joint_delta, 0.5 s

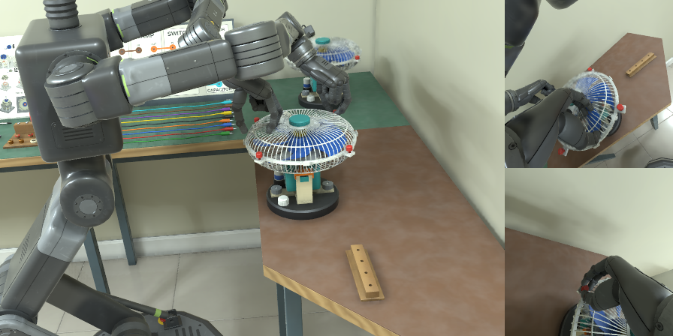R joints 101 11 -103 79 -117 94 -70, 579 -70 193, 5 -4 -100, 74 -67 6, 5, tips 14 36 124, 24 57 125, 7 55 125, -10 43 56, -22 42 51. L joints 104 -2 -93 106 64 -84 94, 363 -149 217, 1 0 -100, -95 31 -1, 40, tips 15 -19 125, 24 -74 125, 6 -73 125, -10 -40 66, -21 -39 60. Torso joints 315. Camera 110 -1194 688, 19 86 -47, 96 -26 -7

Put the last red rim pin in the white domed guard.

R497503497502498496502495t501513495i498492497m500494497r500499500l501500500 L466501519499479475486501t500500500i500499500m500497502r500500500l500500500 T498
